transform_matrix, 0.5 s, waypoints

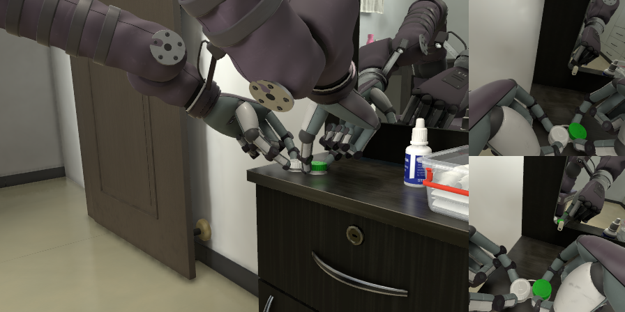R 669 -439 638, 19 39 -90, 93 -37 3, 9, tips 17 28 138, 14 65 140, 7 38 65, -9 37 57, -23 36 52. L 676 -391 637, -4 -72 -69, -100 2 4, 7, tips 17 -25 139, 15 -57 139, 7 -38 65, -9 -36 58, -23 -35 52. Camera 92 -680 789, 81 54 -21, 55 -84 -4
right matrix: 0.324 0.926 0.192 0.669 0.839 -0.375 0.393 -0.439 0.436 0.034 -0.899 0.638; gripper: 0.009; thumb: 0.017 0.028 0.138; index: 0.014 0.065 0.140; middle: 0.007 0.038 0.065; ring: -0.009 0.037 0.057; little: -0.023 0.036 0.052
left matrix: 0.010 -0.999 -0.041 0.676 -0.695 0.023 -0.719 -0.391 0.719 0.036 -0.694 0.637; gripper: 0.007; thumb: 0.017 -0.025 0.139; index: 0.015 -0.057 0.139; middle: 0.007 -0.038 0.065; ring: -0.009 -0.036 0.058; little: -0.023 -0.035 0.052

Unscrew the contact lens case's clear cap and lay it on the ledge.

right matrix: 0.322 0.928 0.190 0.668 0.839 -0.372 0.397 -0.435 0.439 0.032 -0.898 0.637; gripper: 0.000; thumb: 0.020 0.060 0.126; index: 0.021 0.020 0.117
left matrix: 0.017 -0.999 -0.036 0.675 -0.694 0.014 -0.720 -0.394 0.720 0.037 -0.693 0.637; gripper: 0.000; thumb: 0.021 -0.064 0.124; index: 0.021 -0.023 0.121; ring: -0.009 -0.036 0.059
